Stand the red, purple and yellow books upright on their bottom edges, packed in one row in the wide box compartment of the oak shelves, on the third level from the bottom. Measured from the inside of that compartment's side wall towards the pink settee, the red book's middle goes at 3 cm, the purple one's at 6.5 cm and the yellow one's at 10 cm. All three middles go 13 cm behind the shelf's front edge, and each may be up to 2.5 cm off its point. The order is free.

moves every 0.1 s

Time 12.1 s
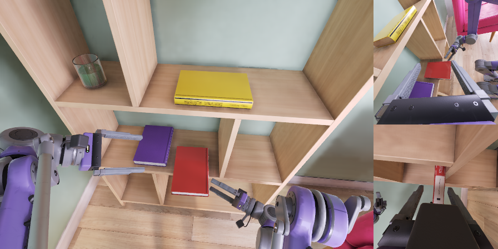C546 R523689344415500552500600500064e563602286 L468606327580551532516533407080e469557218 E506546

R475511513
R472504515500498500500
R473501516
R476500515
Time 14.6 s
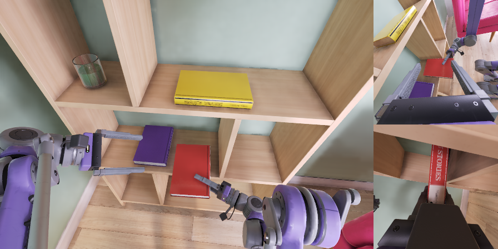C546 R507680347414502551506600507032e553594284 L468606327580551532516533407080e469557218 E506546

R499457464515502493500
R500458463516502494500
R501458464516502494500
R503458465516503493500
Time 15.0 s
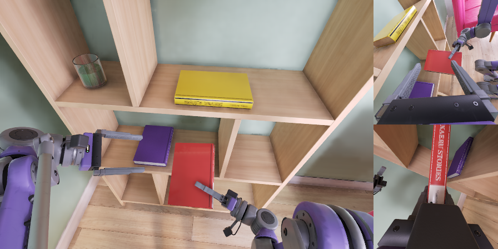C546 R508660329416500554520593530032e551576269 L468606327580551532516533407080e469557218 E506546

R506457466516504493500
R511456468517505494500
R515456472517507495500
R520457478517508495500
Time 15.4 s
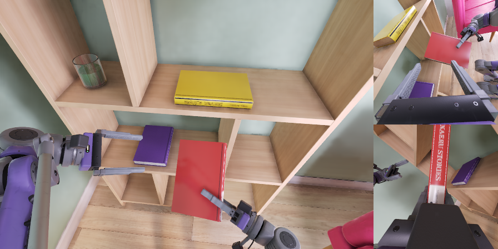C546 R513641316421496561533581549032e546562245 L468606327580551532516533407080e469557218 E506546

R524458483517509495500
R527459488516510496500
R529459492515511497500
R531458496515512497500
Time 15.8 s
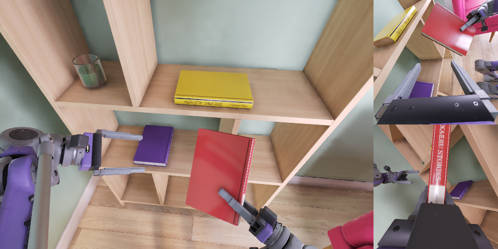C546 R523626311429489569546567558032e535556220 L468606327580551532516533407080e469557218 E506546

R532457499515512496500
R532456502515513496500
R533455506514513497500
R534454508513514497500
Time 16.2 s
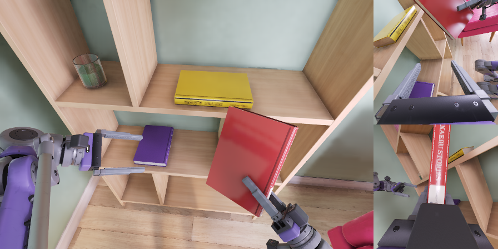C546 R539606312443477579563549560032e521559205 L468606327580551532516533407080e469557218 E506546

R535453510513514496500
R534453511513514496500
R533453512512515496500
R532454513511515495500
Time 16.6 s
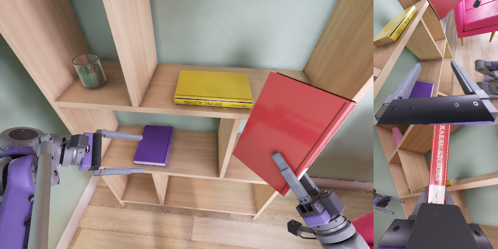C546 R552588316457468585577536552032e512562200 L468606327580551532516533407080e469557218 E506546

R532456514511515495500
R533460518510515495500
R532464521509516494500
R532471526507516494500
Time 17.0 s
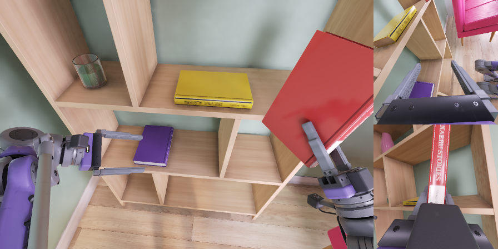C546 R568570325477459588592521534032e512562201 L468606327580551532516533407080e469557218 E506546

R532479530506516494500
R533488535504517493500
R532495538503517492500
R532500539502516492500
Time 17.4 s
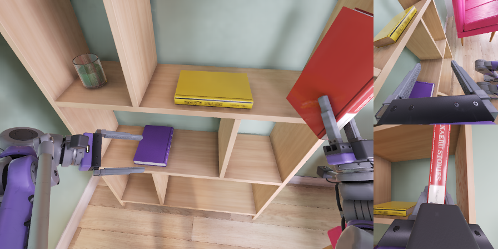C546 R581566338493456590599511513032e522558208 L468606327580551532516533407080e469557218 E506546

R531504539501516493500
R527507534500514494500
R522508526500510495500
R518509515500506497500
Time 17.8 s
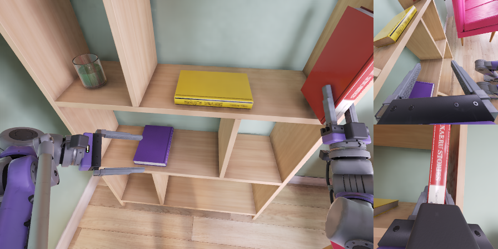C546 R594569354508457590600501491032e532556218 L468606327580551532516533407080e469557218 E506546

R514509506
R508505501501501499500
R504502500
hold
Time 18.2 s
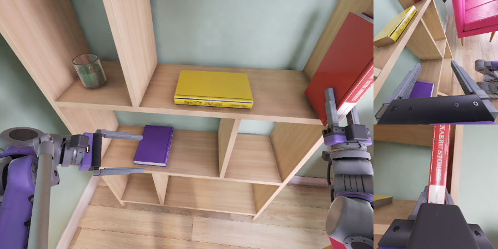C546 R598572354509457590599500490032e534556223 L468606327580551532516533407080e469557218 E506546

hold
hold
R499498500502500500500
hold
R501500500
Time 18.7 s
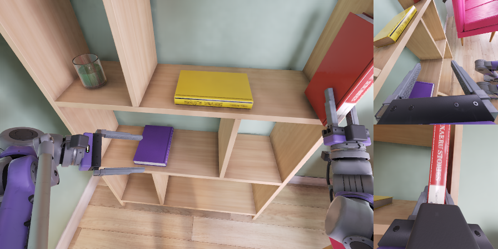C546 R597572354509456590599500490032e535556223 L468606327580551532516533407080e469557218 E506546

R502502500
R501504500
R500504499
R500503499
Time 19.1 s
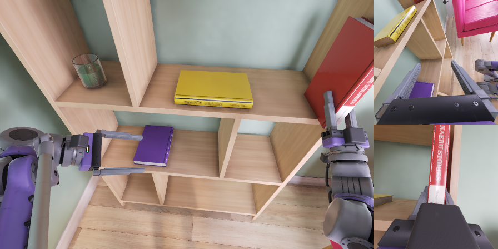C546 R598574354509456589599500490032e536557224 L468606327580551532516533407080e469557218 E506546

R500504500
R500498500
hold
hold
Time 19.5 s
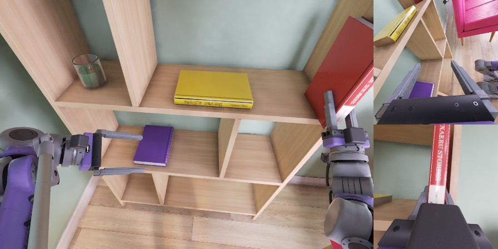C546 R598574354509456589599500490032e535557224 L468606327580551532516533407080e469557218 E506546

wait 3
R500500500500500500510
R500500500500499500507
hold
R500500500500500500500
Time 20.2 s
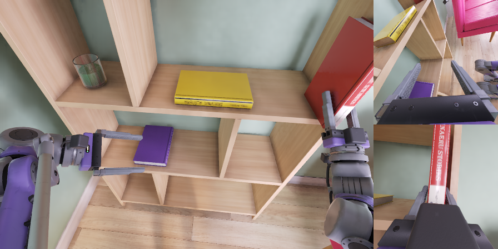C546 R598574354508456589600500491040e536557225 L468606327580551532516533407080e469557218 E506546

hold
hold
R499501495499500500500
R498503485497500500500
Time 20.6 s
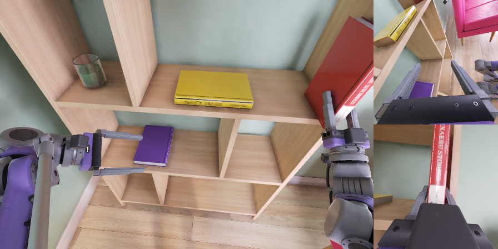C546 R598574353509457590600500490039e535556224 L468606327580551532516533407080e469557218 E506546

R498504476496500500500
R497504470495500501500
R497505469495500501500
R497505471496500500500
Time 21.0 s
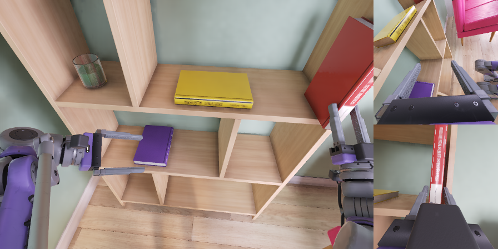C546 R597576343509462592600500490039e526557215 L468606327580551532516533407080e469557218 E506546

R496504477497500500500
R492502484
R488500492
R487500500
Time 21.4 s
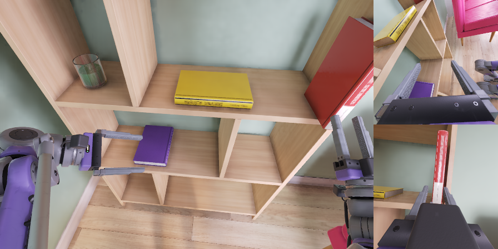C546 R594577334509466593600500490039e520559209 L468606327580551532516533407080e469557218 E506546

R490500507
R495500511
R500500516
R502500521
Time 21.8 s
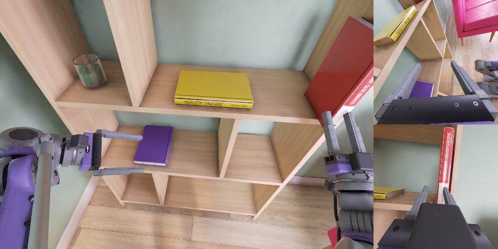C546 R591577337509465593600500490039e522558209 L468606327580551532516533407080e469557218 E506546

R503500525
R503500526
R502500525
R502500525
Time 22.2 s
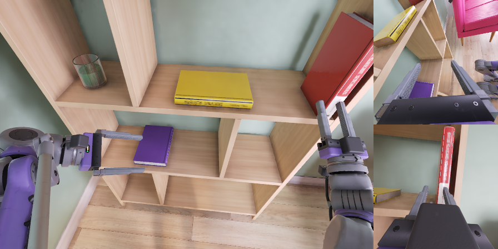C546 R592577349509465593600500490039e529556215 L468606327580551532516533407080e469557218 E506546

R502500526
R503500525
R502500522
R502500515
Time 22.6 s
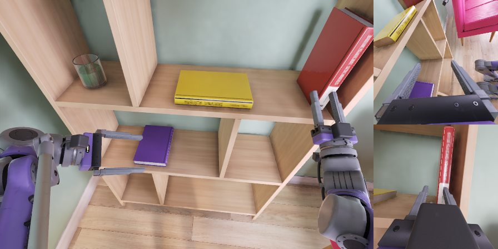C546 R593577359509465593600500490039e535556222 L468606327580551532516533407080e469557218 E506546

R500500503
R498500489
R498500483
R499500489
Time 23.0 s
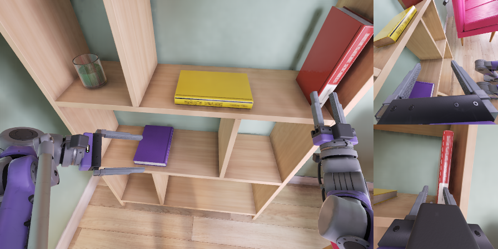C546 R593577357509465593600500490039e534556220 L468606327580551532516533407080e469557218 E506546

hold
hold
hold
R494502495498499502525
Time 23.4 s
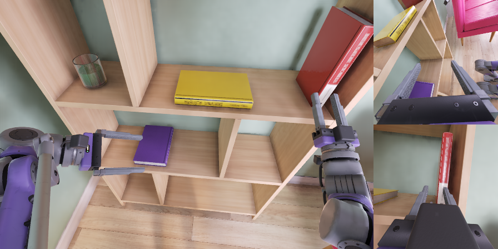C546 R593577356509465593600500490039e533556220 L468606327580551532516533407080e469557218 E506546

R487506490497497504500
R475511481495494507500
R465517475492492509500
R459522474490491511500
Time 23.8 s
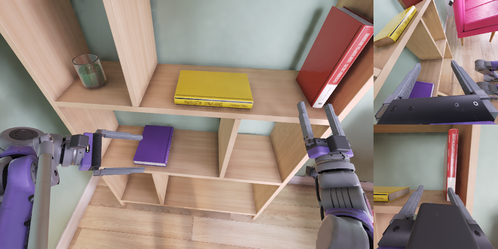C546 R585581350506472596600507496064e527557209 L468606327580551532516533407080e469557218 E506546

R458526477490490512500
R458529484490489512500
R459531489489489512500
R459531494489489512500
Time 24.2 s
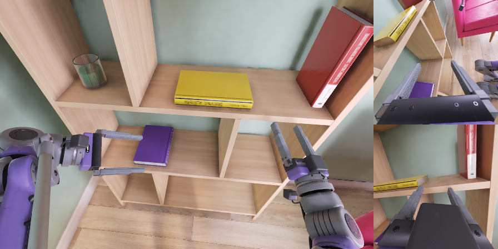C546 R567593341495487599596525508064e524560195 L468606327580551532516533407080e469557218 E506546

R459532498489490512500
R459532501488490512500
R458532503488490511500
R457532505488490511500
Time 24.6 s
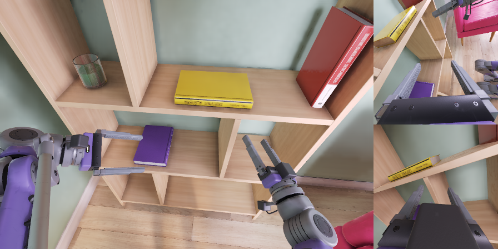C546 R546608341480503598587546517064e530559192 L468606327580551532516533407080e469557218 E506546

R456531507488490512500
R455531510488491512500
R455530514488491512500
R455529519488491512500
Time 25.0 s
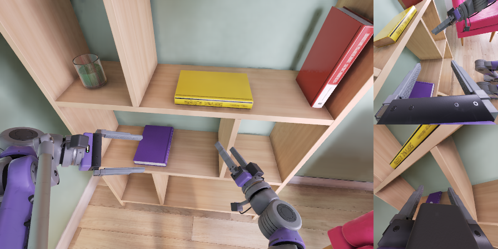C546 R527622345465514593574564518064e539557202 L468606327580551532516533407080e469557218 E506546

R456528523488492511500
R458527526488493511500
R460526528489494511500
R461525530490494510500
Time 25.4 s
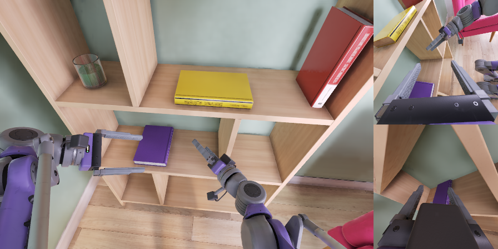C546 R508634356453522585560579513064e543556224 L468606327580551532516533407080e469557218 E506546

R461525531490494509500
R462525531489495509500
R462526531489496509500
R462526531490496509500
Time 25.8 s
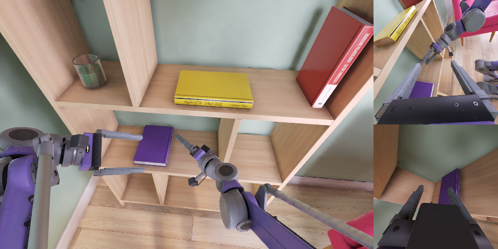C546 R491645370443527578548588504064e541562246 L468606327580551532516533407080e469557218 E506546

R462526530490496509500
R463526530490496509500
R463525530490496509500
R462526530490497509500
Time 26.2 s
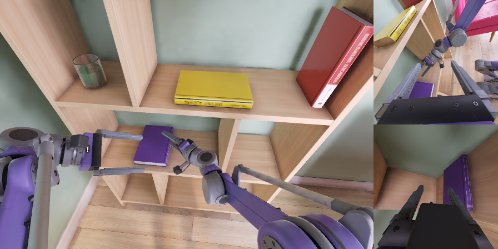C546 R477655382436529571537593495064e535573265 L468606327580551532516533407080e469557218 E506546

R462526530490497508500
R465526528491497507500
R469526524492497507500
R477523517
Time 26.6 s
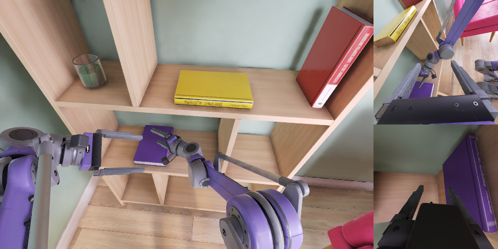C546 R459668395429531563525595481064e529587279 L468606327580551532516533407080e469557218 E506546

R486520511498500502500
R493513506
R497507503
R499503501
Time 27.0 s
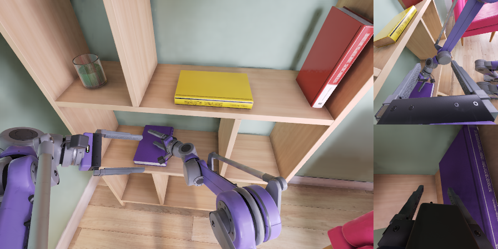C546 R455674399428531562523595480064e526594284 L468606327580551532516533407080e469557218 E506546

hold
hold
R500501500
R500507500
R501512500
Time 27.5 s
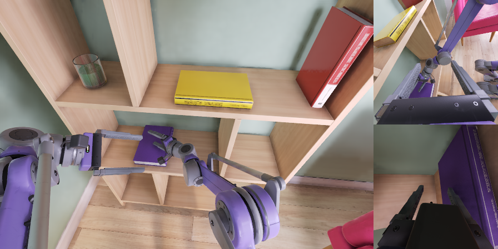C546 R455676399428531562523595480064e526595284 L468606327580551532516533407080e469557218 E506546

R501511500
R500509499
R499507493
R498506486
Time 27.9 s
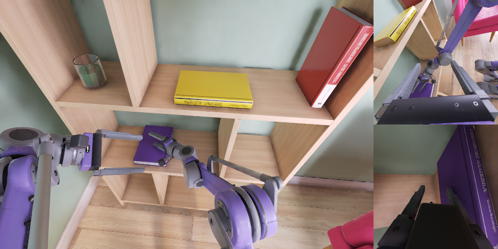C546 R455677399428529563522596481057e526595285 L468606327580551532516533407080e469557219 E506546

R498506478
R497506475
R496506471
R496506469
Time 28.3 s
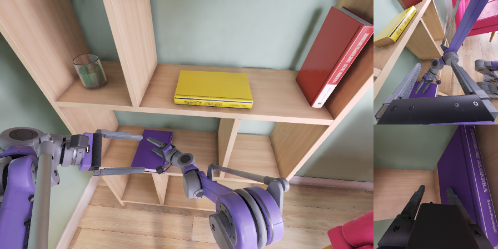C546 R454677390428529563522596482059e526590281 L468606327580551532516533407080e469557218 E506546

R496505468
R495505467
R495505469
R496505472
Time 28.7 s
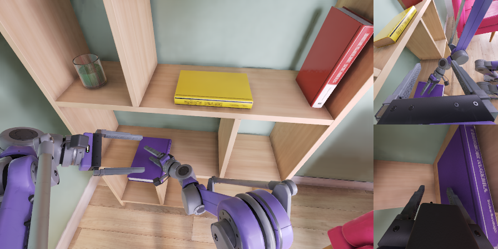C546 R453676376428529564522596481059e525585277 L468606327580551532516533407080e469557218 E506546

R496505475
R497505479
R498505487
hold
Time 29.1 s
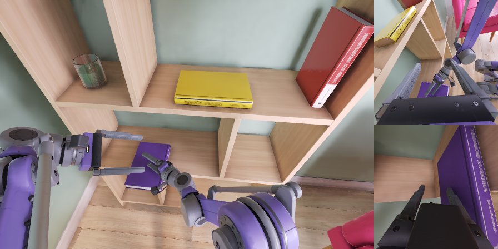C546 R452676368428529564522596481059e525583275 L468606327580551532516533407080e469557218 E506546

hold
R506496492500498501500
R515488486502497503500
R527490478504496505500
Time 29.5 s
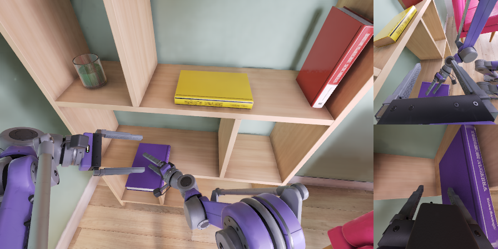C546 R455674365426526563520597484064e527581273 L468606327580551532516533407080e469557218 E506546

R535496470505494507500
R540500466505493508500
R538504467505493508500
R529519475505494508500
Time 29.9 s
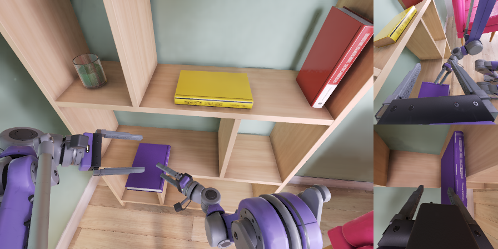C546 R469673353420514558512599492064e534583276 L468606327580551532516533407080e469557218 E506546

R517535486505494508500
R503541497504494506500
R490537506503496504500
R478521512502498502500
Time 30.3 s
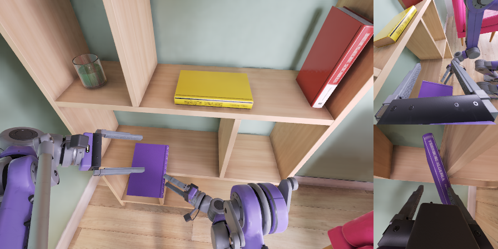C546 R473689349414501551501600500064e534603290 L468606327580551532516533407080e469557218 E506546

R472507516
R471501517
R472500516
R479500512
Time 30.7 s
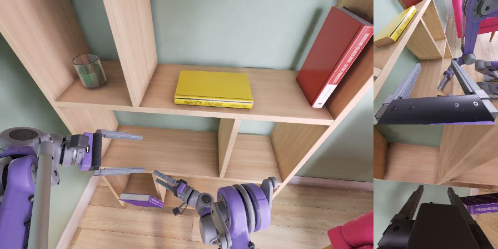C546 R463691355414500551500600500064e528606291 L468606327580551532516533407080e469557218 E506546

R487500508
R494500504
hold
hold
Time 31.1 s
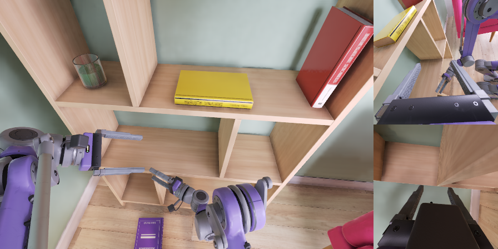C546 R458691358414500551500600500064e526607291 L468606327580551532516533407080e469557218 E506546

R500500500
E500502
E502518
E505542
E508564
